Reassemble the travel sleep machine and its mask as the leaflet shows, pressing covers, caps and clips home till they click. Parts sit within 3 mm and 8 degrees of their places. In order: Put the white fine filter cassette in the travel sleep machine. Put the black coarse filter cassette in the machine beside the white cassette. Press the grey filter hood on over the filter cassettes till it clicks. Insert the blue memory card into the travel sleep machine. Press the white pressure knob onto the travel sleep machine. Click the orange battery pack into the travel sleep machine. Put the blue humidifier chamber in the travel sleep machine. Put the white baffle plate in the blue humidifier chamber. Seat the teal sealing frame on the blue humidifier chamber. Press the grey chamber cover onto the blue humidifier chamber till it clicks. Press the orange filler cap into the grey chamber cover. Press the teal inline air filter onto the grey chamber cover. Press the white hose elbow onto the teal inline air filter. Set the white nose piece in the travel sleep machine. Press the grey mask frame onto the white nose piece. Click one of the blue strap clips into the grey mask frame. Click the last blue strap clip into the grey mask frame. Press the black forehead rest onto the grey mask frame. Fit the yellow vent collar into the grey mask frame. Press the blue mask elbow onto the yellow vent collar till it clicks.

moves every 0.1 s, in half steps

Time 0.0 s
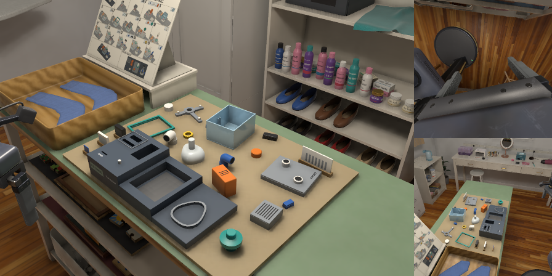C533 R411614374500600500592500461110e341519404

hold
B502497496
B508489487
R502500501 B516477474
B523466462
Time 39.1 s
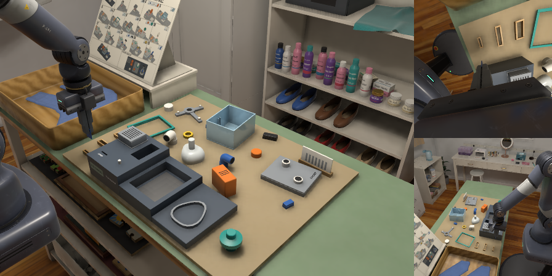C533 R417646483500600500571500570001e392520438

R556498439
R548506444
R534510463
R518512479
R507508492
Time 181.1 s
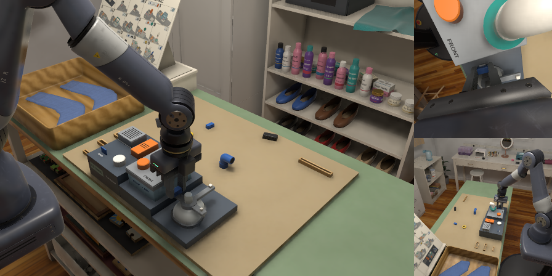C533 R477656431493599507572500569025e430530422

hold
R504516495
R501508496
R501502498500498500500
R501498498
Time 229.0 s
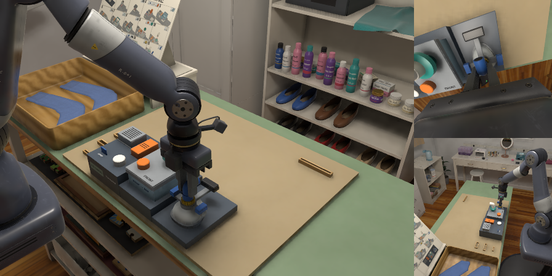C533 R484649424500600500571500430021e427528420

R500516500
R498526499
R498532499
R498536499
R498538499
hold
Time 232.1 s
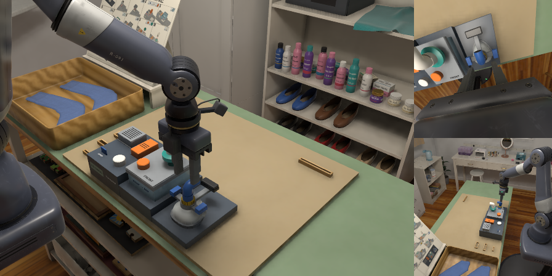C533 R484637422500600500570500429040e418524419

R500410481
R498414482499504502500
R499426483499504502500
R499444485500504500500
R499468489500504500500
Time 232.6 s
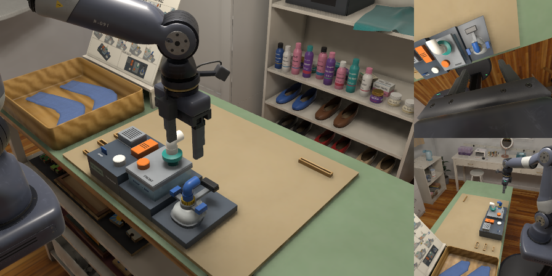C533 R484614417500600500567500426070e407520417

R499488496
hold
hold
hold
hold
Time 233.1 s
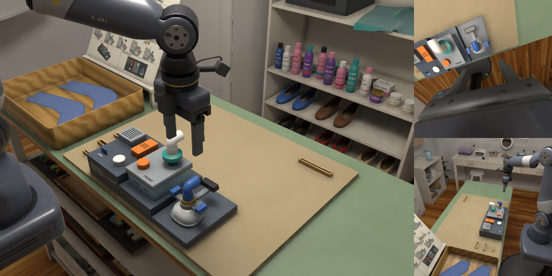C533 R484612417500600500566500425070e407519417

hold
hold
hold
hold
hold
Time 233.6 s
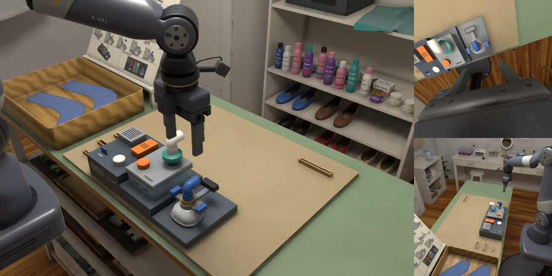C533 R484612417500600500566500425070e407519417

done
